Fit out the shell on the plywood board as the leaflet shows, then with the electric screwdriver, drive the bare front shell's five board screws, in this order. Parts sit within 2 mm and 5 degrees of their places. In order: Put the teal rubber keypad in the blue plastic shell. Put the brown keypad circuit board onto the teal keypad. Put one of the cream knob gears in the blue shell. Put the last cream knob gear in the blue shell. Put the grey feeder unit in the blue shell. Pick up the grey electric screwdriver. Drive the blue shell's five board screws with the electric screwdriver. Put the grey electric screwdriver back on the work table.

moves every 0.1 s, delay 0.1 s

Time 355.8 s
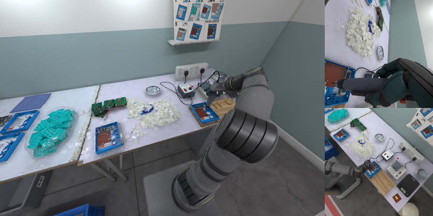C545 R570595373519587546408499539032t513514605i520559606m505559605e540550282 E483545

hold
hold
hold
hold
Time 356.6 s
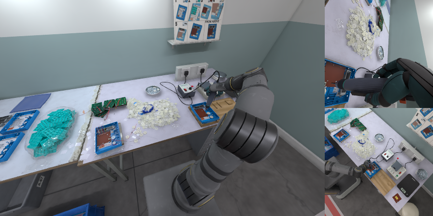C545 R570595373519587546408499539032t513514605i520559606m505559605e540550282 E483545

hold
hold
R500500502499500500500
R501501503
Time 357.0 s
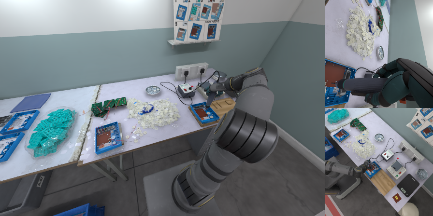C545 R570595373519587546408499539032t513514605i520559606m505559605e540550282 E483545

R502503505498500501500
R503504506498500502500
R503504506497500502500
R503504506497500502500
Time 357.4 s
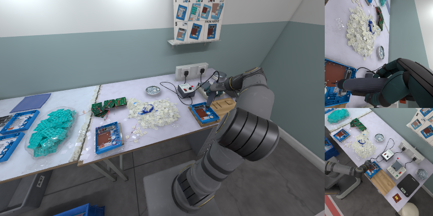C545 R571596375518588544408499539032t513514605i520559606m505559605e542550283 E483545

R502503505
R501502504499500501500
hold
R500499501
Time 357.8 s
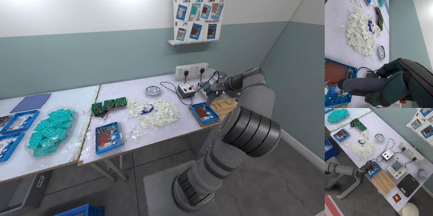C545 R571598376516589542408498539032t513514605i520559606m505559605e545552285 E483545

hold
hold
Rt500511498i499494498m501495498
Rt500510498
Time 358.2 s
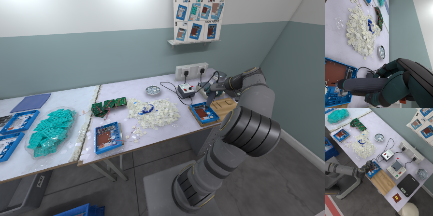C545 R572598377516589542408498539032t513514605i520559606m505559605e545552285 E483545

Rm500496499
Rt500510499i499495499
Rt500510499i499496499m500497499
Rt500509499
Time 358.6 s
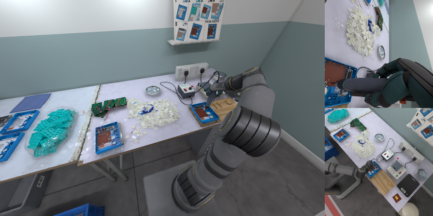C545 R572598377516589542408498539033t513513605i520559605m506559605e545552285 E483545

hold
hold
Rt500511499i499494499m500495499
Rt500512498
hold
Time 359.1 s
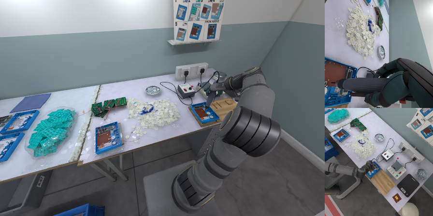C545 R572598377516589542408498539033t513514605i520559605m506559605e545552285 E483545

Rm499495498
hold
hold
R501497499
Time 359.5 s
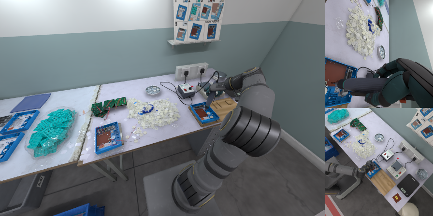C545 R572598377516589542408498539032t513514605i520559605m505559606e545552285 E483545

R503494498
R506494497
R507495497
R506499498
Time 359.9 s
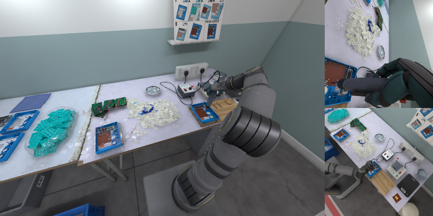C545 R572597376516589542408498539032t513514605i520559605m505559605e545552285 E483545

R504501499
R502502499
hold
hold
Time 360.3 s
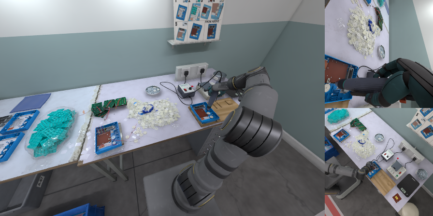C545 R574597375516589542408498539032t513514605i520559605m505559605e546552285 E483545

hold
hold
hold
hold
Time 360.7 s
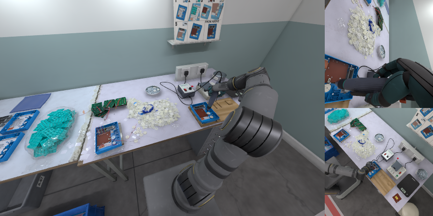C545 R574598375516589542408498539032t513514605i520559605m505559605e546552285 E483545

hold
hold
hold
hold
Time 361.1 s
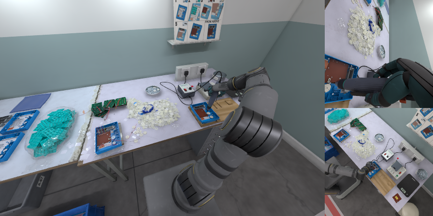C545 R574598375516589542408498539032t513514605i520559605m505559605e546552285 E483545

hold
hold
hold
hold
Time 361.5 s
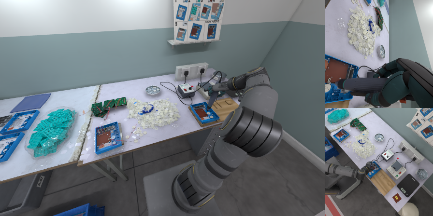C545 R574598375516589542408498539032t513514605i520559605m505559605e546552285 E483545

R500500500
R500501500
hold
hold
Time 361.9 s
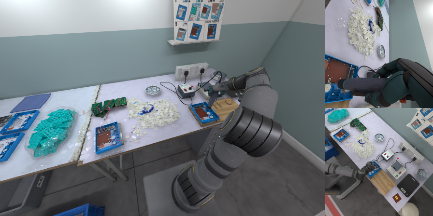C545 R574598375516589542408498539032t513514605i520559605m505559605e546552285 E483545

hold
R499499500
hold
hold
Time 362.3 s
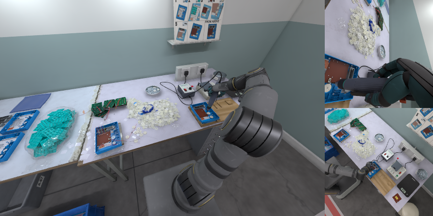C545 R574598375516589542408498539032t513514605i520559605m505559605e546552285 E483545

hold
hold
hold
hold
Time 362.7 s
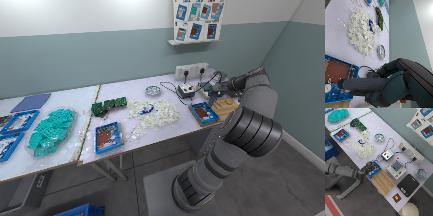C545 R574598375516589542408498539032t513514605i520559605m505559605e546552285 E483545

hold
hold
hold
hold
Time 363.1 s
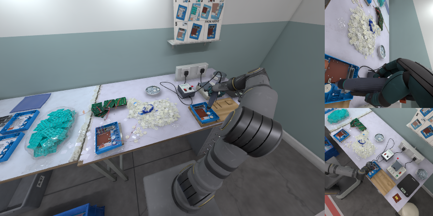C545 R574598375516589542408498539032t513514605i520559605m505559605e546552285 E483545

R500500500
hold
hold
hold
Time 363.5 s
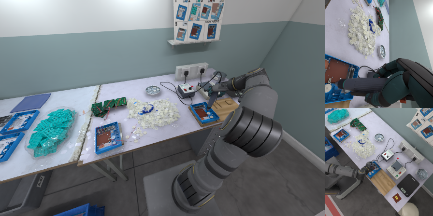C545 R574598375516589542408498539032t513514605i520559605m505559605e546552285 E483545

R500500501
hold
hold
hold
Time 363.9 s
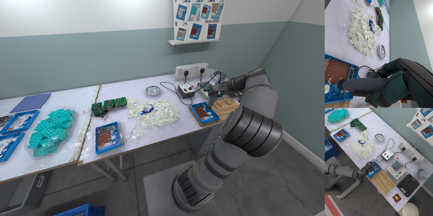C545 R574598375516589542408498539032t512514605i520559605m505559605e546552285 E483545

hold
hold
hold
hold
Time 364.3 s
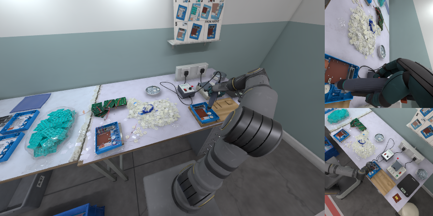C545 R574598375516589542408498539032t512514605i520559605m505559605e546552285 E483545

hold
hold
R500497500
R500495500
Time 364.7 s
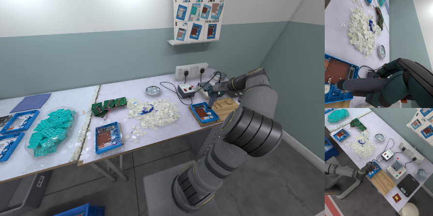C545 R574598375516589542408498539032t511514605i520559605m505559605e546552285 E483545

R500493500
R499492500
R499492500
R500492501
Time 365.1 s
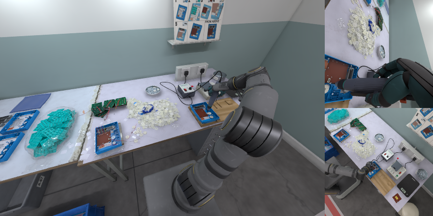C545 R574597375516589542408498539032t512514605i520559605m505559605e546552285 E483545

R500494501
hold
hold
hold
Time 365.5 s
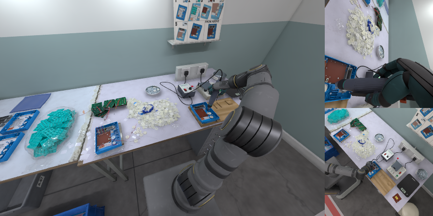C545 R574595375516589542408498539032t512514605i520559605m505559605e546552285 E483545

hold
hold
hold
hold
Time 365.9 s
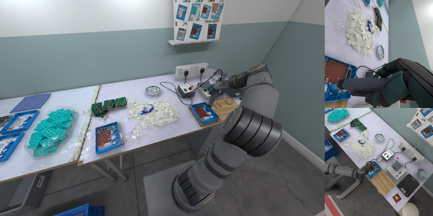C545 R574595375516589542408498539032t512514605i520559605m505559605e546552285 E483545

hold
hold
Rt502511498i498493498m501494498
hold
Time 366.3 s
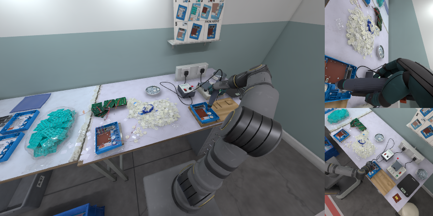C545 R574595375516589542408498539032t512514605i520559605m505559605e546552285 E483545

hold
hold
hold
hold
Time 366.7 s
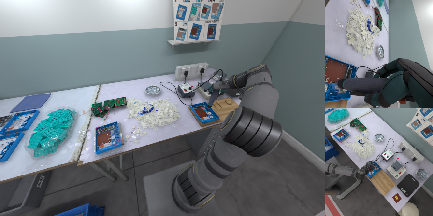C545 R574595375516589542408498539033t514514605i520559605m506559605e546552285 E483545

hold
Rt499512499i499494499
hold
hold
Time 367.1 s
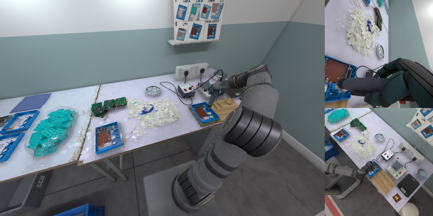C545 R574595375516589542408498539033t514514605i520559605m506559605e546552285 E483545

hold
hold
R503497498
R507495497
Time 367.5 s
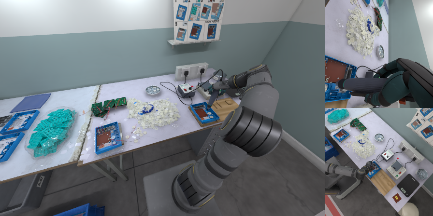C545 R574595375516589542408498539033t513514605i520559605m506559605e546552285 E483545

R511495496
R513497496
R514499495
R514499495
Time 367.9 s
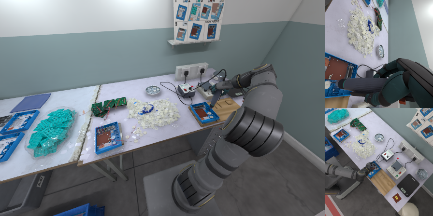C545 R578594374516589542408498539033t513514605i520559605m506559605e547552285 E483545

R512500495
R510502496
R506504498
R503505499
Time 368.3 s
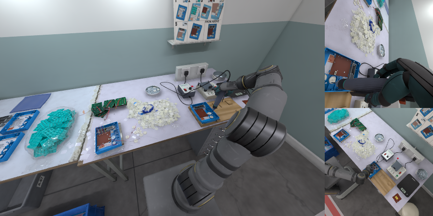C545 R582595372516589542408498539033t513514605i520559605m506559605e549553286 E483545

hold
hold
hold
R499499500
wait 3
R500499501
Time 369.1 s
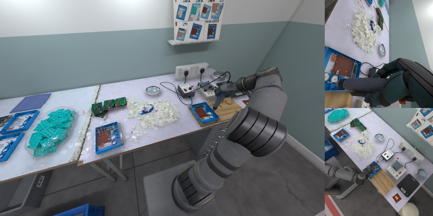C545 R583596372516589542408498539033t513514605i520559605m506559605e549553286 E483545

R500500501
R499500501
R498500501
R496499502
R496499502
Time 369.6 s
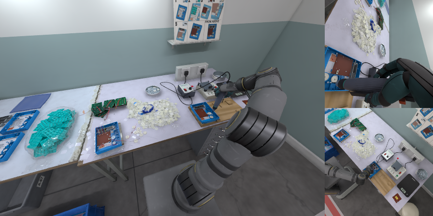C545 R582596373516589542408498539033t513514605i520559605m506559605e549553286 E483545

R496498502
R497498502
R497499502
R497499502
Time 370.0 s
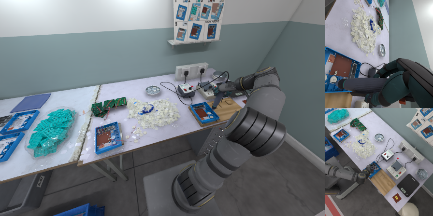C545 R581596373516589542408498539033t513514605i520559605m506559605e549553286 E483545

Ri500494499m499495499
hold
R500497499
R501495499
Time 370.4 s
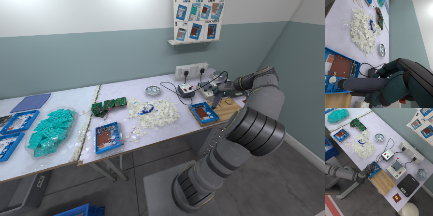C545 R581596374516589542408498539033t513514605i520559606m505559606e549553286 E483545

R501493499
R500493500
R500494500
hold
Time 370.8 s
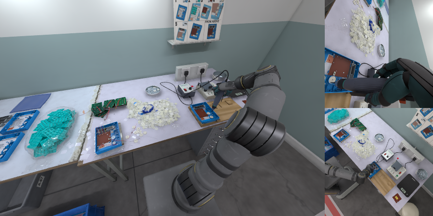C545 R581595373516589542408498539032t513514605i521559606m505559606e549553286 E483545

hold
hold
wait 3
R493499501499500500500
R487499501
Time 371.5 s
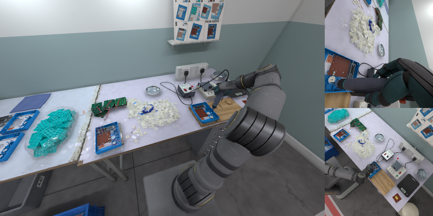C545 R581594373516589542408498539032t513514605i521559606m505559606e549553286 E483545

R482499501
R482499501
R482499501500500499500
R482499502
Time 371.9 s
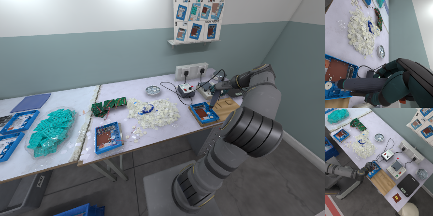C545 R575594374516590541408498539032t513514605i521559606m505559606e546552285 E483545

R485500502
R488503501
R493505500
R496505500
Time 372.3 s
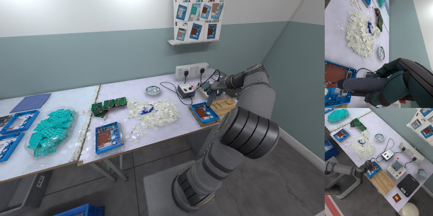C545 R571595374517590541408499539032t513514605i521559606m505559606e543551284 E483545

R499503500
hold
hold
hold
hold
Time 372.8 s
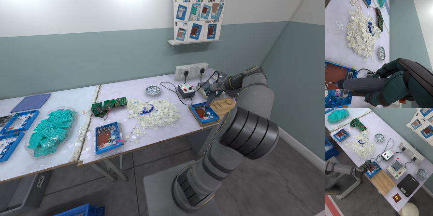C545 R570596374517590541408499539032t513514605i521559606m505559606e542551284 E483545

hold
hold
R500499501
hold
hold
R500499500
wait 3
R500499500
R500500500
R500501500
hold
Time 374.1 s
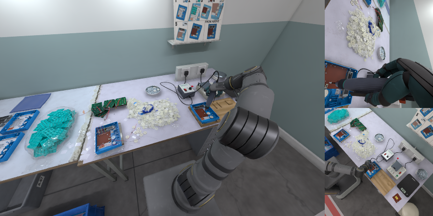C545 R570597374517590541408499539032t513514605i521559606m505559606e542551284 E483545

R500501500
hold
hold
hold
